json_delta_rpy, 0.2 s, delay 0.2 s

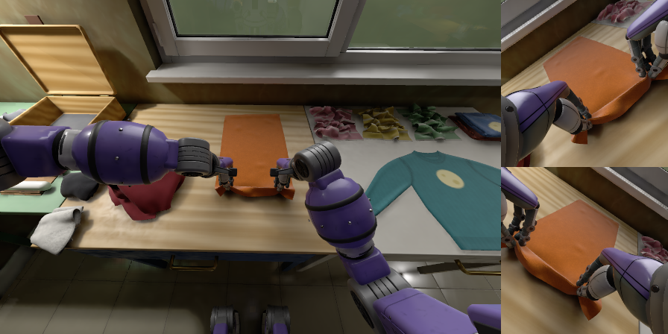R 448 -94 823, -18 9 -98, 98 7 -17, 0, tips 16 38 125, 24 52 126, 3 51 124, -12 47 122. L 452 73 822, -19 -7 -98, -97 17 18, 2, tips 15 -38 125, 22 -54 126, 4 -57 124, -13 -49 122. Base. Head 0 53. Camera 165 0 1294, 61 0 -79, 0 -100 0

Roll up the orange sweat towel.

{"right": {"position": {"x": 9.4, "y": -0.5, "z": 1.7}, "rotation": {"roll": -0.6, "pitch": 5.7, "yaw": 0.4}}, "left": {"position": {"x": 9.0, "y": -0.4, "z": 0.7}, "rotation": {"roll": 0.8, "pitch": 5.2, "yaw": -0.5}, "grip": 0.00}}
